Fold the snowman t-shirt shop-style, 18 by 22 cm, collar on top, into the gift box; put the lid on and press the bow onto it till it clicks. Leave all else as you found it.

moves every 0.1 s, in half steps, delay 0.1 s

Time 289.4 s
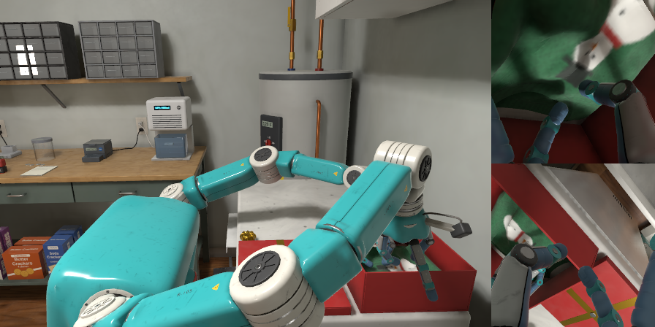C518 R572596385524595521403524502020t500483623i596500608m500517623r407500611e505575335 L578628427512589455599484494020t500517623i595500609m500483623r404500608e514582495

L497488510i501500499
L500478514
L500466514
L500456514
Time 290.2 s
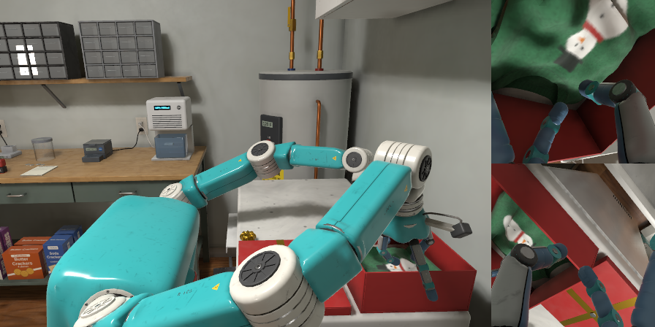C518 R572596385524595521403524502020t500483623i596500608m500517623r407500611e505575335 L579614433513589456598483495020t500517623i596500608m500483623r404500608e512577496

L503450512
L503454512504500500500
L502460514504498500500
L502468516504498500500
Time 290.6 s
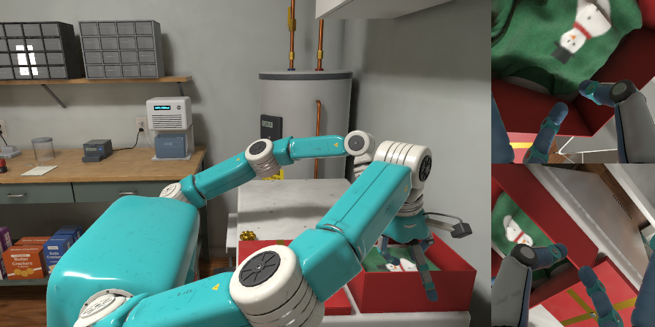C518 R572596385524595521403524502020t500483623i596500608m500517623r407500611e505575335 L580605435513590458598483496020t500517623i596500608m500483623r404500608e511575490

L502478518504498498500
L500486522506498497500
L501488528506496497500
L499490530506496497500
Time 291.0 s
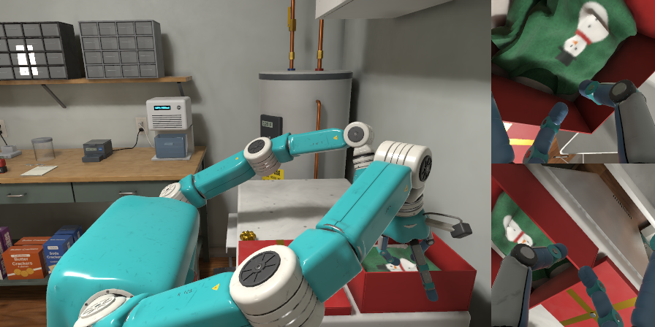C518 R572596385524595521403524502020t500483623i596500608m500517623r407500611e505575335 L581602440516591462598482497020t500517623i596500608m500483623r404500608e510574491

L500490534506496497500
L500490540506496497500
L501490542506498497500
L499492544506498497500
